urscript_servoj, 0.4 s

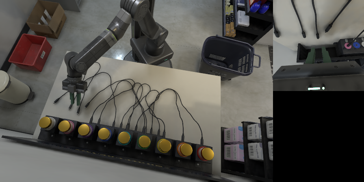R joints 72 38 58 32 49 -47, 309 -663 79, 56 -44 -70, 62 78 0, 21. Torso joints 255. Base. Camera 662 -495 882, -30 17 -94, 47 88 1
servoj([1.2564, 0.6577, 1.0107, 0.5499, 0.8493, -0.8190])
rq_move(207)
set_torso([0.255])
set_base([0.000, 0.000, 0.0000])

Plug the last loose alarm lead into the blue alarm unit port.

servoj([1.2484, 0.6888, 1.0101, 0.5591, 0.8195, -0.8314])
set_base([0.000, 0.000, 0.0002])
